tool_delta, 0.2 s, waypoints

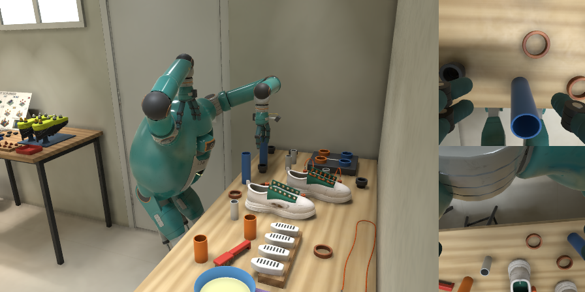R -140 367 1393, 0 100 0, 43 0 90, 126, tips 0 -75 146, 12 74 147, -12 74 147. L 177 508 1510, 0 100 0, -42 0 -91, 72, tips 0 45 145, 12 -44 147, -12 -44 147. Base. Camera 710, -1 32 95, 100 3 0

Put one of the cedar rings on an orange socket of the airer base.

R500500500500500500500 L500500500500500500501t500500500i500500500m500500500 B511478467
